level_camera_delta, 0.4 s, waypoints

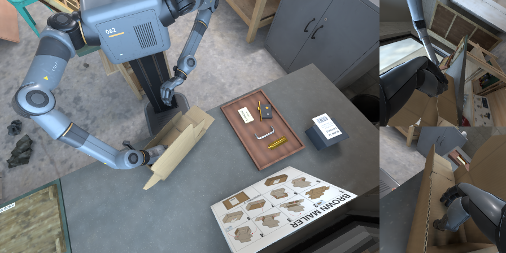R -205 871 210, -1 100 0, 90 1 44, 51, tips 17 13 124, 27 82 125, 6 79 124, -16 80 121. L -172 790 469, -17 74 -65, 66 58 48, 0, tips 17 -40 123, 24 -51 124, 6 -50 124, -13 -51 121. Base. Camera 1690, -6 92 38, 100 7 0

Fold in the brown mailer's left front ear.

R498514499499500504506t500500500i500499500m500512503r500500500 L504553491500502500500t500498499i500503499m500500500r499500500 B500500500
